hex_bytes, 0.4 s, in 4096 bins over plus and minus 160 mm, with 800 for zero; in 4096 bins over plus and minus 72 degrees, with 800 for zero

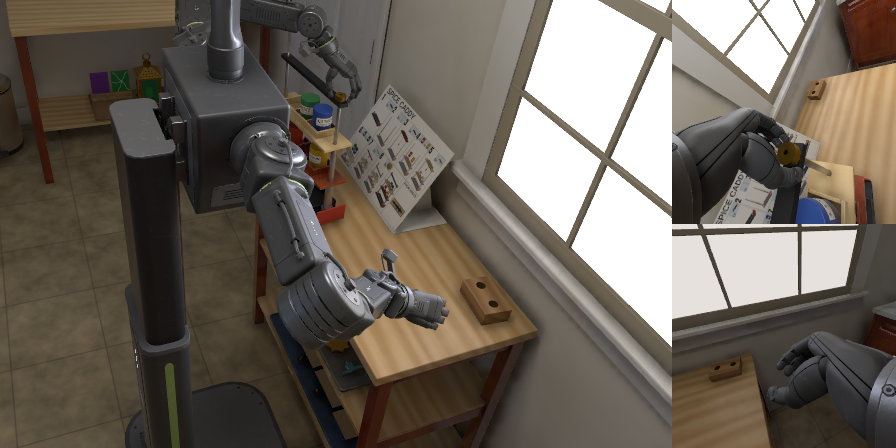R 283 938 925, 20 71 68, 96 0 -28, 24, tips 13 21 104, 18 58 106, 3 58 105, -11 58 103, -23 60 91. L 99 821 1543, 0 100 -1, -96 0 27, 38, tips 13 -15 104, 17 -65 105, 3 -65 105, -11 -65 102, -23 -66 92. Base. Camera 1240, 7 63 77, 99 -11 0

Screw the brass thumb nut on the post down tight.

800800800800800800B418008008008008008008008008008008008008008008007FA8007FF8027FA7FB9367EB7E180180382B8007FD81B7FF80082780080081D801800800800
